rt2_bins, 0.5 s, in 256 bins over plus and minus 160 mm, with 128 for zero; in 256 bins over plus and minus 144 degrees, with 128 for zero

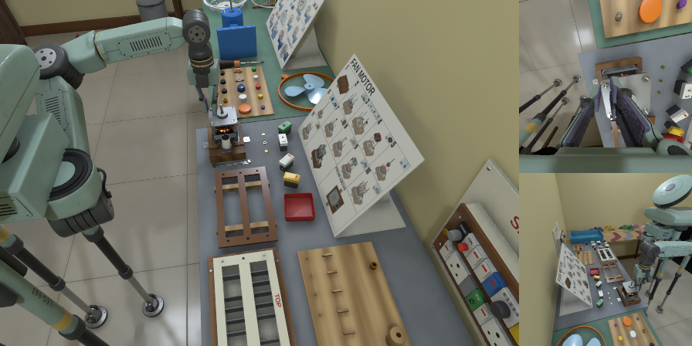R 511 372 132, 0 0 -100, 99 -16 0, 14. Base. Camera 571 -477 770, 6 66 -75, 99 -14 -4

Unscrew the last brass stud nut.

0 124 132 128 128 128 75 225 128 128 128
